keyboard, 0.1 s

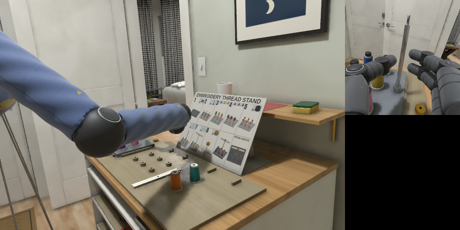R -173 263 1193, -64 1 77, 77 -9 63, 22, tips 0 -23 176, 15 21 178, -15 21 178. Camera 422, -2 21 98, 100 8 0

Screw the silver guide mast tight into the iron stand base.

> d1 r7 i6 q3 l9 x1
